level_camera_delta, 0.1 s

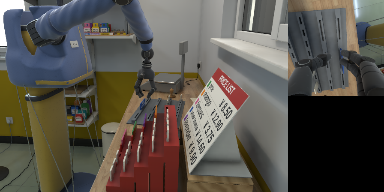R 2 453 1460, -7 100 3, -92 -7 39, 26, tips 0 -25 176, 15 23 178, -15 23 178. Base. Camera 586, 0 30 95, 100 1 0

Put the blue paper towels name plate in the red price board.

R492512536500485500501t500500500i500500500m500501500 B500500500
